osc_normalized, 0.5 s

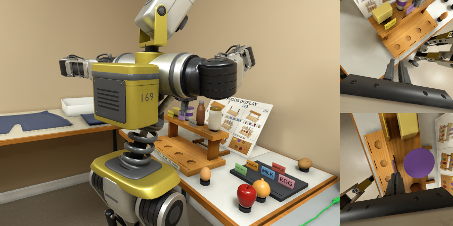R 420 131 209, 4 14 -99, 94 -34 -1, 1. L 363 382 264, 16 -44 -88, -94 -35 0, 12. Base. Camera -452 -463 462, 77 60 -24, 62 -78 3

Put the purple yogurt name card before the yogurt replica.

[0.010, -0.011, -0.059, -0.019, -0.004, 0.014, 0.99, 0.000, 0.000, 0.000, 0.000, 0.000, 0.000, 0.78, 0.000, 0.000, 0.000]
